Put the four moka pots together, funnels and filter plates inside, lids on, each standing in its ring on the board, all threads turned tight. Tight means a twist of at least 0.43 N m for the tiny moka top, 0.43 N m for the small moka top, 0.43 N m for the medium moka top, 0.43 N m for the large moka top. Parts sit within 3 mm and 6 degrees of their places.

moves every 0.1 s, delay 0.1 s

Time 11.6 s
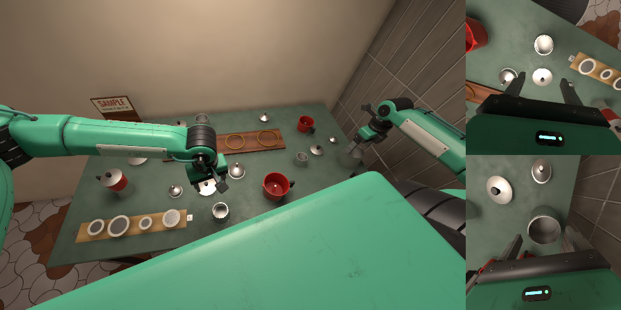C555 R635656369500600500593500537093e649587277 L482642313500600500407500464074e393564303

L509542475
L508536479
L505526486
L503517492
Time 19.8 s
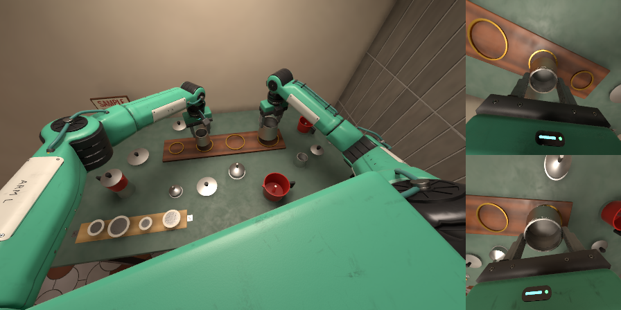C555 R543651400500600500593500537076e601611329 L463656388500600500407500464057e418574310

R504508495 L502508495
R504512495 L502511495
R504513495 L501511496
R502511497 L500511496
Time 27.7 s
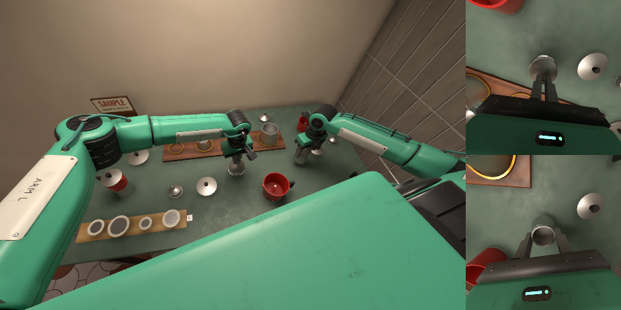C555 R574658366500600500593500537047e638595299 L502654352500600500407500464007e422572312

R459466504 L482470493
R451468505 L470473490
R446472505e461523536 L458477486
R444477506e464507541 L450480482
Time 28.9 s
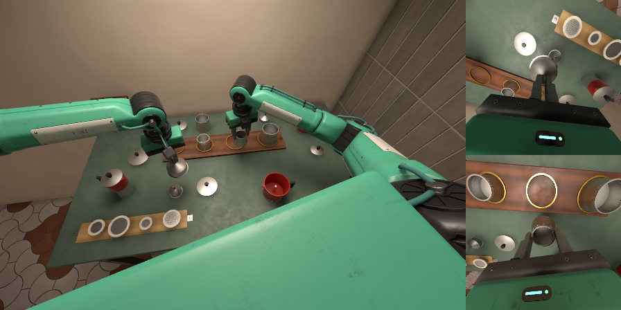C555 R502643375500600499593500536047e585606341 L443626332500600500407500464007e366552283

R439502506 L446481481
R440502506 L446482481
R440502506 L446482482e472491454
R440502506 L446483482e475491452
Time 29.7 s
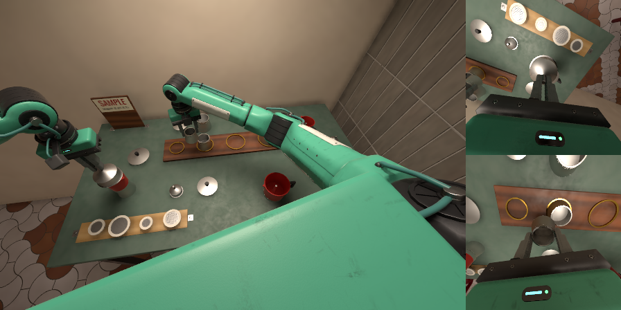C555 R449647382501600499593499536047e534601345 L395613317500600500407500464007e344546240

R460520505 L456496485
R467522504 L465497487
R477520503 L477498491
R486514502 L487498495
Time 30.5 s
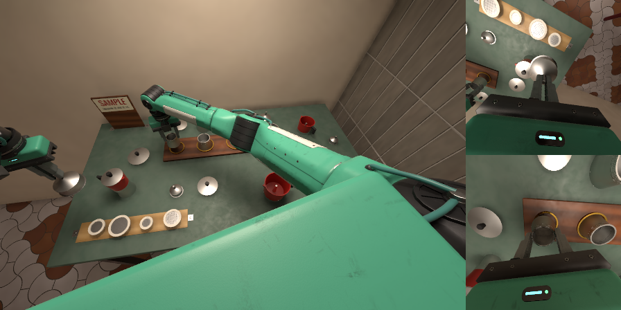C555 R432658385500600500593500536047e513597339 L377612311500600499407500464007e341548226

hold
hold
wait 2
R503498499 L504498500
R504498500
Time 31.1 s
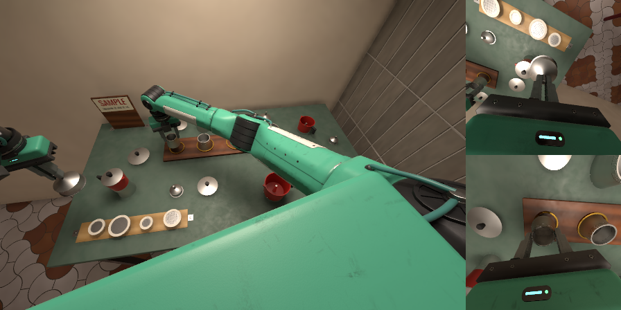C555 R432658385500600500593500536047e513597339 L377612311500600499407500464007e342548226

hold
R502499499
hold
hold
L502499499
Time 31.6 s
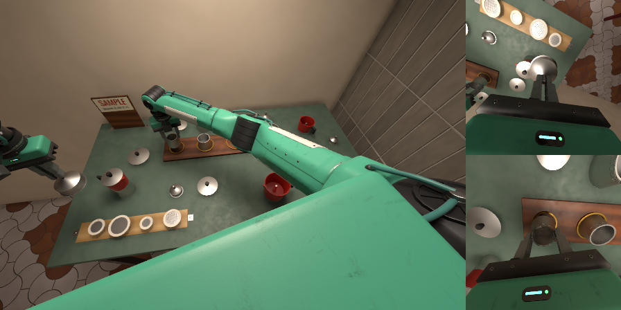C555 R432658385500600500593500536047e514598339 L377612311500600499407500464007e342548226

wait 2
R503503499
R504509498
R504512497
R504513498
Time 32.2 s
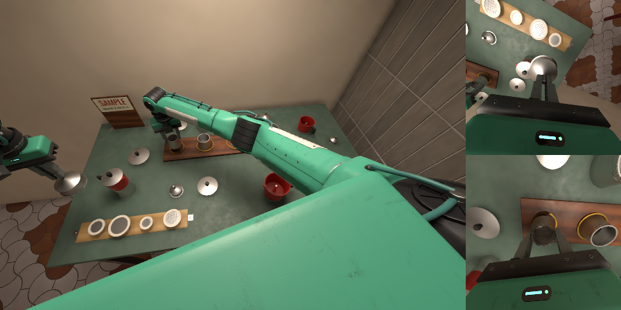C555 R433661384500600500593500536047e514599338 L378612311500600499407500464007e341548226

R503512499
R502509499
R501505498
R501503498
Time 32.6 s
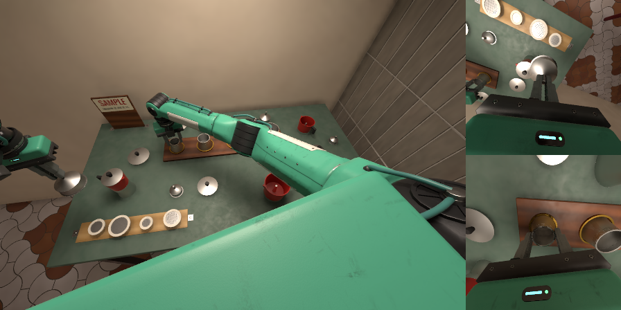C555 R433666384500600500593500537047e513601337 L378612311500600499407500464007e341548226

R501501499
hold
hold
hold
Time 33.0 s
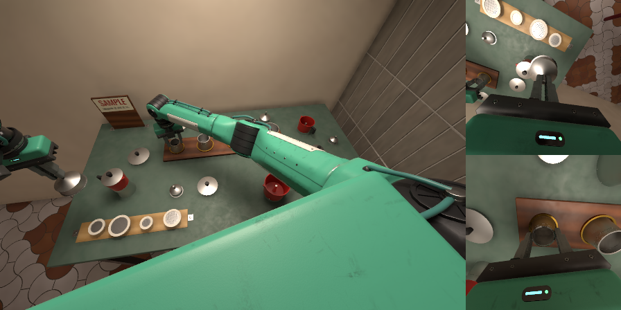C555 R433667384500600500593500536047e513601337 L377612311500600499407500464007e341548226

R502500499500500500513
hold
hold
hold
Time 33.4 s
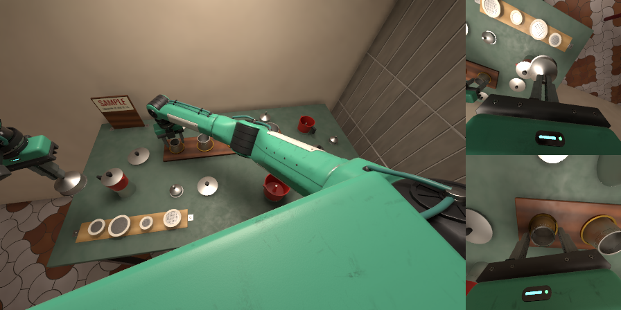C555 R433667384501600500593499536060e513601337 L378612311500600499407500464007e342548226

R501496499
R501494499
R502489499e499492503
R503482499
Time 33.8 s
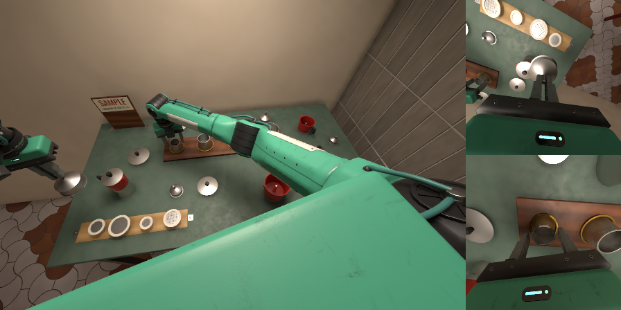C555 R433665384500600500593500536060e514600338 L378613311500600499407500464007e342548226

R505475499499500503500
R510470498497500507500
R517463496494500513500 L506497502501500499500
R524457494492500519500 L513494506502499495500
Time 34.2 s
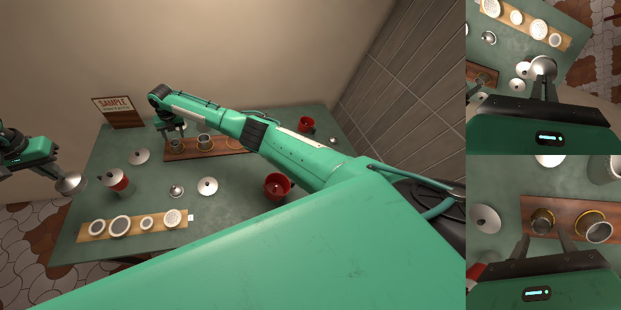C555 R437652383489599496593511536060e526602342 L378613311501600500407501464007e342548226

R529453494491500523460 L525490513504499490500
R532450493490499525460e555516503 L537484521507498484500
R532449493489499525460e551514499 L547480527508497478500
R532449493489500525465 L553477532509497475500e503503519
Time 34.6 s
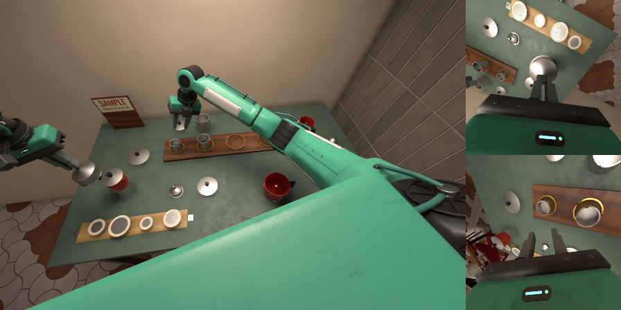C555 R449630380455588482581548532016e550609344 L393607320524597509411525462007e342549231

R532448493489500526500 L557475534509497473500e504504522
R533447493489499526500 L558474534509497472500
R534447493489499526500 L557473534509497472500
R534446493489500527500 L556472534509497472500
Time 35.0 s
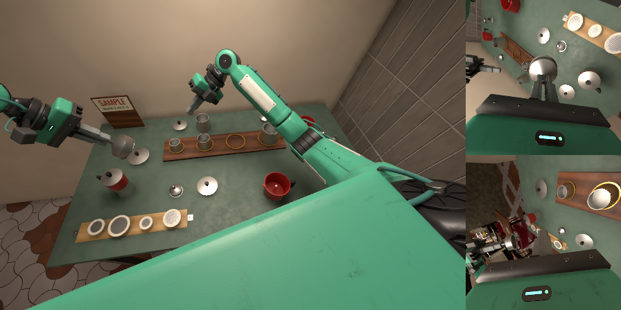C555 R463607378426560471556580522000e566616339 L417595336559578522431563464007e343552240

R535446493489500526500 L556472533509497472500e509520529
R535446494490499526500 L555472533508497472500
R533449495490499525500 L554472533508498472500
R530454495491500522500 L553472533508498472500
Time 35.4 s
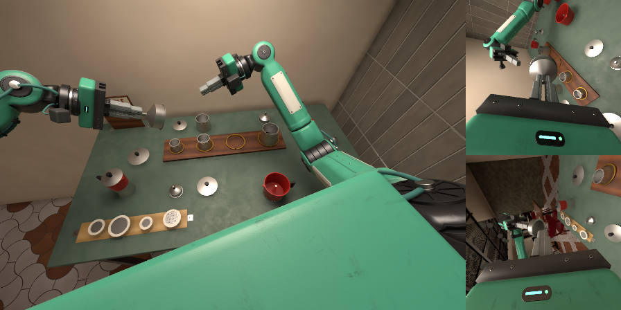C555 R478584375410523464522597509000e572622332 L441584351584544532465589471007e348563253

R525462496493500518500 L550472531507498473500e524542536
R518473497494499514500 L545474527507499475500e527543533
R510483497496499509500 L535479521506499480500
R504492498 L524486515504499486500
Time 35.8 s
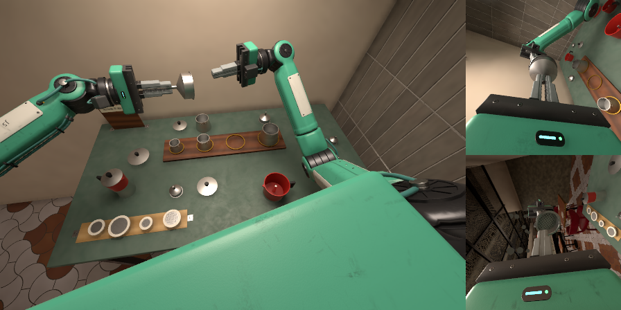C555 R485572374407501463501600500000e572626328 L461573363593509535499598479007e358580266

L514491508502499491500
L506495502
hold
hold
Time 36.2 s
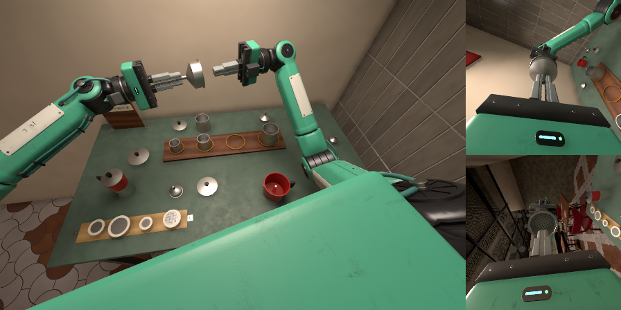C555 R486571374407500463500600500000e572626328 L464571366593501536507598481007e362585269

hold
L501499499
hold
L501499499501500499500
hold
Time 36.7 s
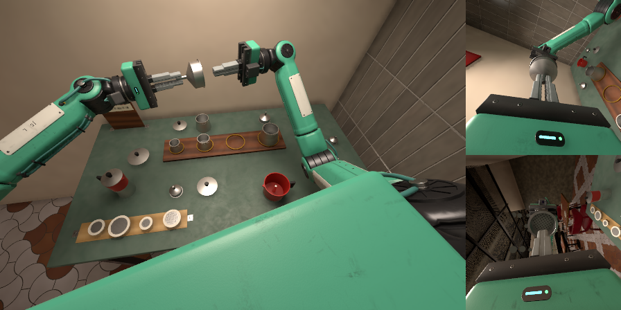C555 R486571374407500463500600500000e572626328 L465571366593501536507598481007e362585269

R499499498 L500499498500500500500
L500499498
hold
R500499498
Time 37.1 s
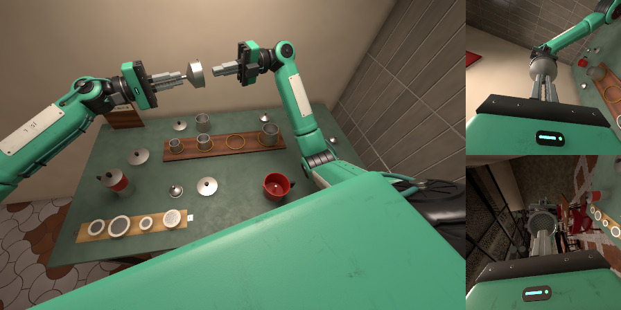C555 R485571374407500463500600500000e572626328 L465571366593500536507598481007e362585269

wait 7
L499499498
hold
hold
hold
hold
hold
hold
R496499498
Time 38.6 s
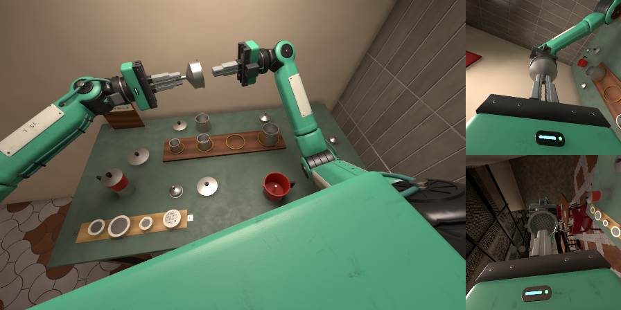C555 R485571374407500463500600500000e572626328 L464571366593500536507598481007e362585269

R492499496500501500500
R487498495
R484499494500502501500
R486499494
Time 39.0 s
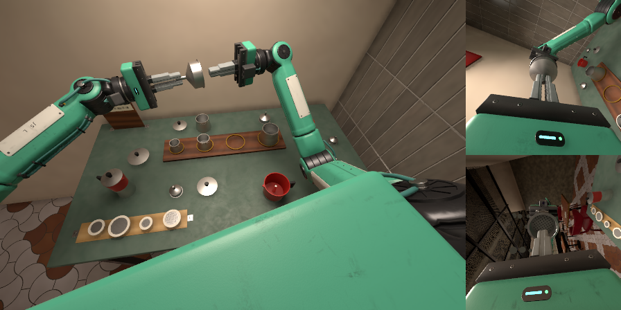C555 R481571373407500464500600500000e569627328 L464571366593500536507598481007e362585269

R489499494
R491498495
R492499496
R493499496
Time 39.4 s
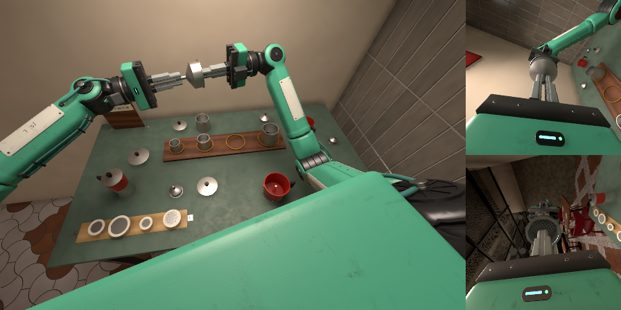C555 R476571371406499465499600500000e567627328 L464571366593500536507598481007e362585269

R495499497500500500540
R498499498500500500540
R500499498500500500537
hold
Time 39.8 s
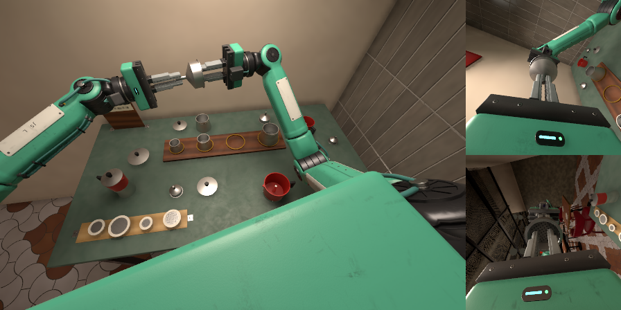C555 R474571370406499465499600500040e566627328 L464571366593500536507598481007e362585269

hold
hold
L500499499500500500518
hold
hold
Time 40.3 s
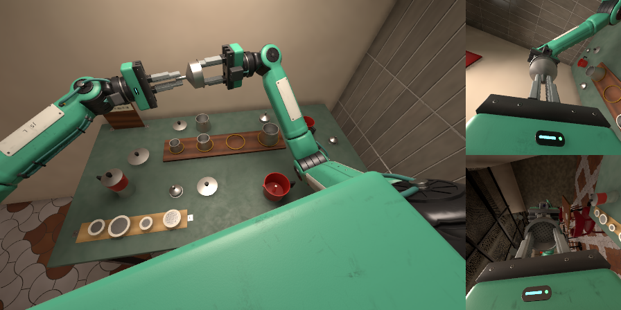C555 R474571370406499465500600500043e566627328 L464571366593500536507598481025e362585269

hold
R503500500 L499499498
R507501501501500499500 L495499496
R514505504502500496500 L490500494
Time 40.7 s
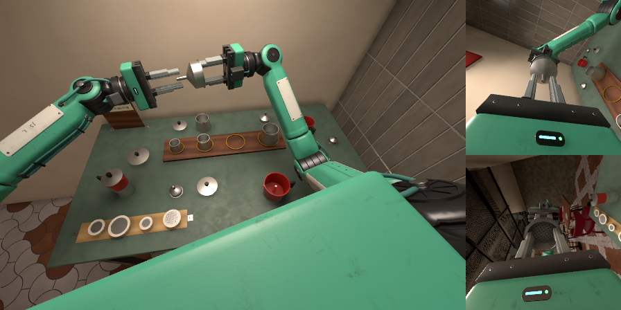C555 R475572371406500465500600500043e567627328 L463571365593500536507598481025e361586268

R522512508503500491500 L484500492
R529522511505500485500 L482505489499500503500
R534532514508500480500 L482515487497500507500
R537537516509500477500 L486527484495500513500e485478487
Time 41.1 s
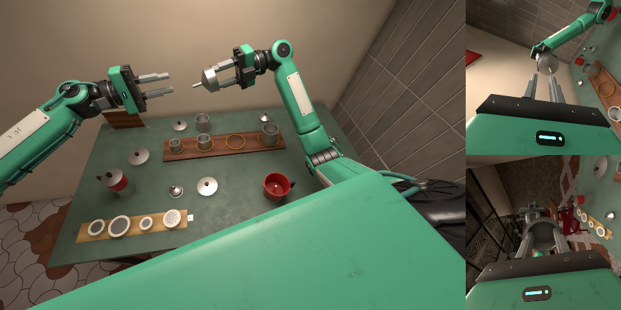C555 R488581376409523466521597508043e579621331 L455575361593506536502598479025e357584262

R538539516509500475500 L490541482493501519500e485469490
R539540517510500474500 L492550480491501523505
R540540517510500474500 L492555480490500526500
R540539517510501474500 L492556479490500527500
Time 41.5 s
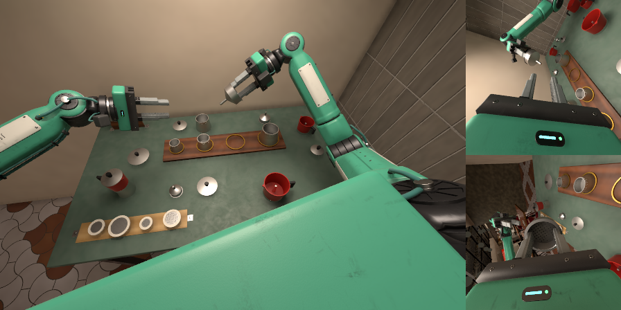C555 R505600384425560472556580521043e593612333 L451596353585540533471590467030e351570258

R540538517510500473500 L492556478489500527500e501463511
R540537518510500473500e519476506 L492556478489500527500
R541537518510500474500e521475504 L491555478490500527500
R542536518510500474500e516480503 L490555478490500527500
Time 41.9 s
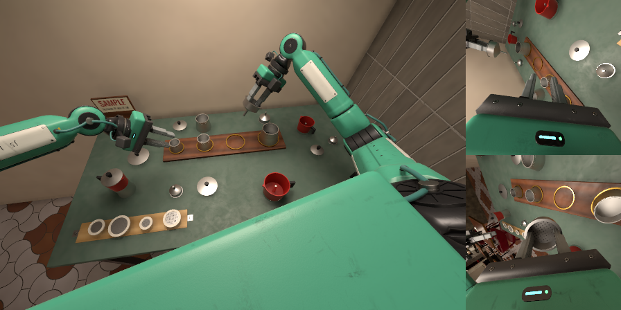C555 R523617392456588483583547531043e603602335 L447622344562575524439565454030e353555264

R541535517510500475500 L490554477489500527500
R537533516509500477500 L489553478489500527500
R532530514508501479500 L488551478490500527500
R524524510507501484500 L489547479491500525500
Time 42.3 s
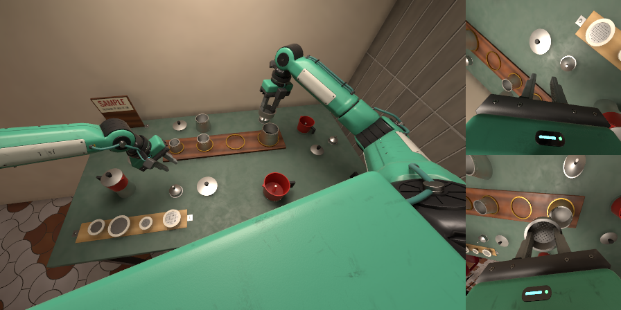C555 R540632400490599496593511535043e607597335 L442645334526596510420527447030e363548278

R515517506504500490500 L491542482492500521500
R508510502502500495500 L493534485494500516500
L496524490496500510500
R499499498 L498514494498500505500
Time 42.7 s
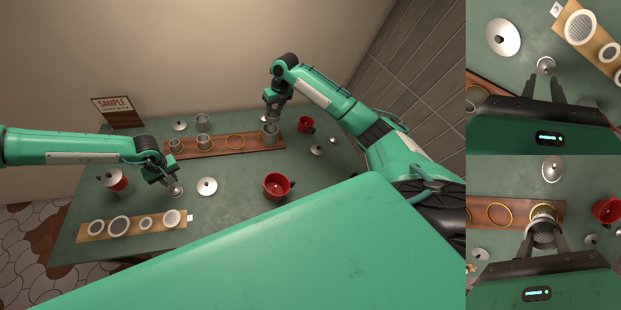C555 R545638401500600499594500535043e607598334 L439661328502600500416501446030e372552289

L499505496
hold
hold
hold
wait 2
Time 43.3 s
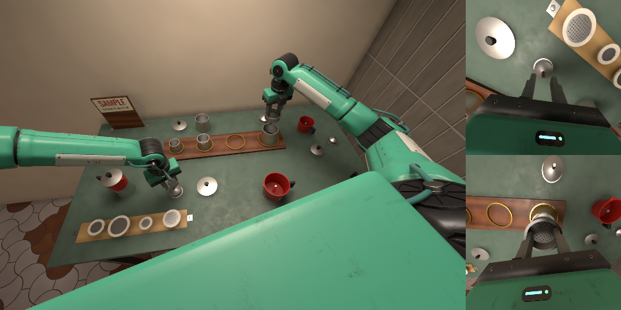C555 R544638402500600500594501535043e607598334 L439662328500600500416500446030e373553290

hold
hold
R499498499
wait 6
R500503495 L499504499
R501509492 L499509499
R502516492499500500500 L499512499
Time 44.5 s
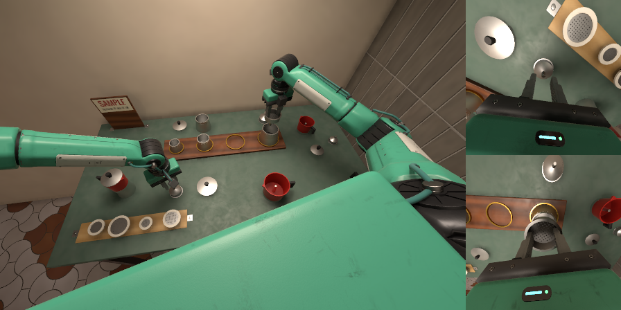C555 R545640400500600500594501535043e608598333 L439664328500600500416500446030e374554290

R502521493 L499514499
R500523495 L500512499e500518499
R499522497 L500508498e498517497
R499517498 Le499510498
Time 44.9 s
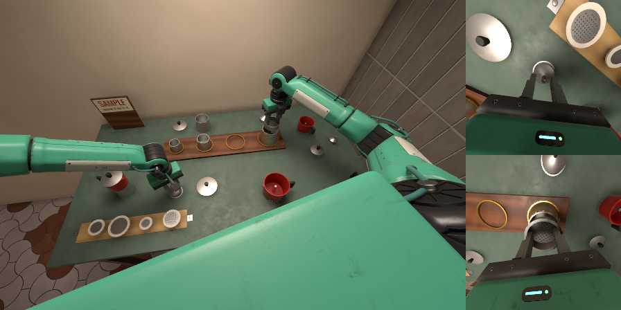C555 R545651398499600498594501535043e608602331 L439670328500600499416500446030e374560290

R500513498
R500510499
R500509499 L500499499
R499508499
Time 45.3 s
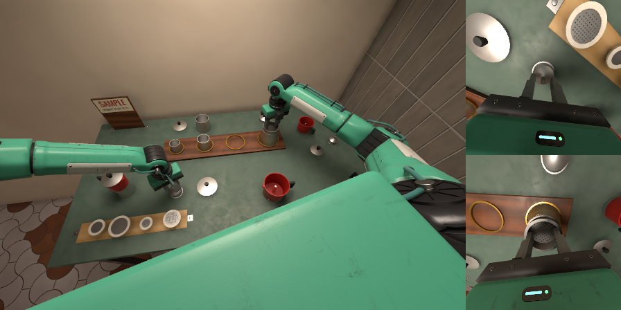C555 R545656398500600498594501535043e608604330 L438671328500600500416500446030e373561289

R499508499
R499506499
R499504498
hold
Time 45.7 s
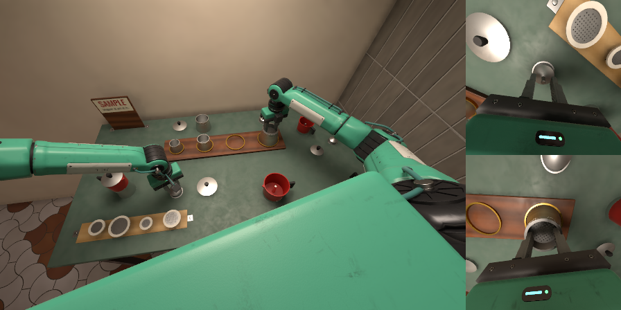C555 R545660399500600499594501535042e607605330 L438671328500600500416500446030e373561289

R500501498
hold
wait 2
R500500498499500500490 L500500499500500500470
hold
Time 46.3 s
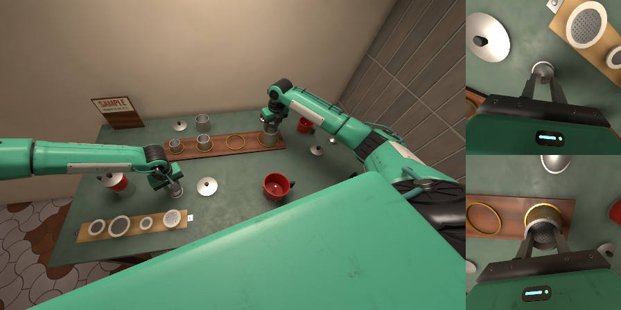C555 R545660399499600499594501535043e607605330 L439671328500600500416500446027e373561290

hold
L499499499
L499498498
R499495499 L499494498
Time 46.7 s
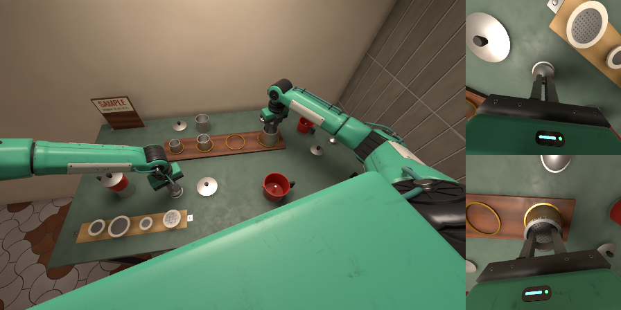C555 R545660398499600498594501535032e607605329 L438671328500600500416500446007e373561289

R499492499 L500489499
R500486499 L500481499
R499481498 L500473499500499500500
R494478494499500504500 L501469500501496498500
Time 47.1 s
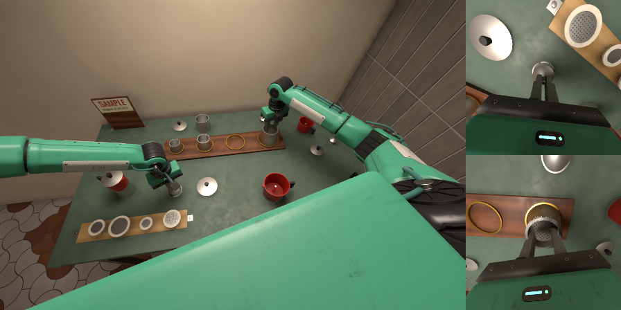C555 R545656398499600498594501535032e608603330 L439664328500600500416500446007e372556288

R487476489497500508500 L502468501501491495500
R477474484495500514500 L506471503502484491500
R469473479492500520468 L509475506503477486500
R464473475491500523500e498505499 L511478508502471482500e483504481
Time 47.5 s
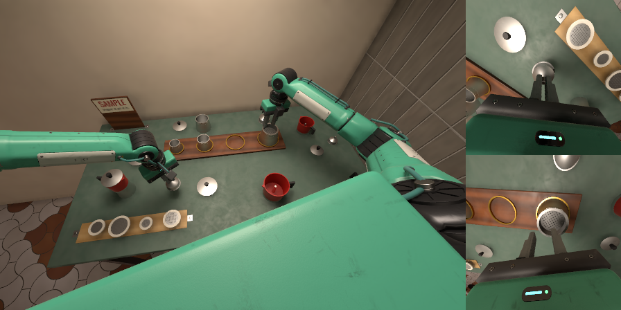C555 R538645394483598493592519534033e609604329 L441651329510599503428509431007e365553282

R462472473490500524500e499511494 L513479508500468480500e483507480
R462472473490500525500 L514478509497468478500e484511480
R461471473490500526500 L513478509496468477500e485512480
R461470473490500526500 L512478510494469476500
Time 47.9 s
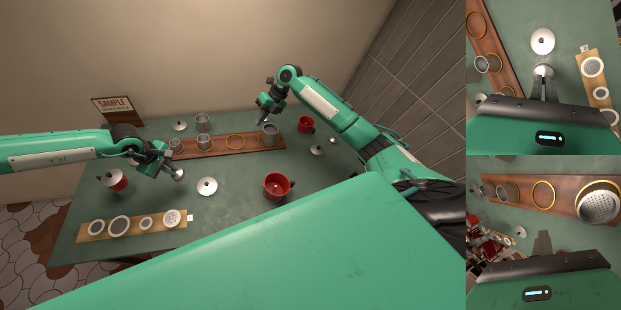C555 R521633383449583479578555528000e609609326 L447641334536592513475523406007e358555273

R462470473490500526500 L513478509492471475500
R463469474490500526500 L513477509489473475500
R464469474490500526500 L512477508488474474500
R464469474490499526500e478525485 L512477509486475473500
